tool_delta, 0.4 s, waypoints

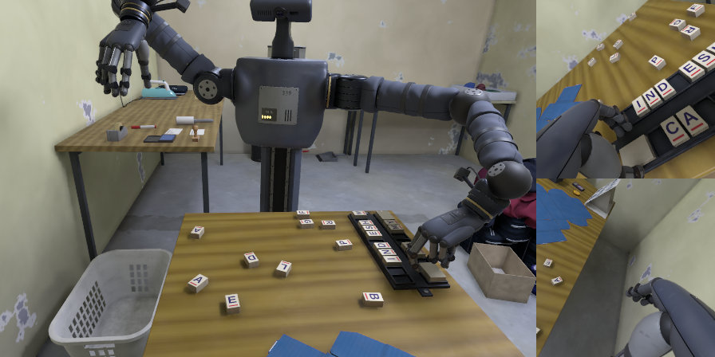R -284 98 748, 0 100 0, -14 0 -99, 96, tips 15 -12 123, 21 106 124, 4 106 125, -13 107 122, -28 104 102. L 358 425 597, 0 100 0, 99 0 11, 49, tips 15 -13 125, 24 -77 126, 6 -77 126, -10 -41 60, -21 -40 54. Base. Camera 465, 1 38 93, 100 -3 0

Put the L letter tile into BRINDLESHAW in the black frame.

R500500500 L507448479500500480506t500502499i500496500m500496500r500501505l500500503 B500500500
